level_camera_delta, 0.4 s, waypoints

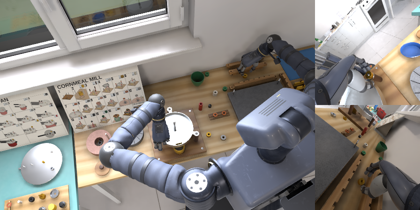R 389 1260 873, 0 100 0, -97 0 -23, 36, tips 15 22 124, 24 73 125, 7 72 125, -10 40 66, -22 39 59. L -103 1186 448, 0 100 0, -7 0 100, 34, tips 15 -22 125, 23 -71 126, 7 -72 126, -10 -40 66, -21 -39 59. Base. Camera 1307, -8 88 48, 100 9 0

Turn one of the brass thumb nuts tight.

R500500500500500500501t500500500i500500500m500500500r500500500l500500500 L500500499500425499500t500501500i500500500m500500500r500500500l500500500 B500500500
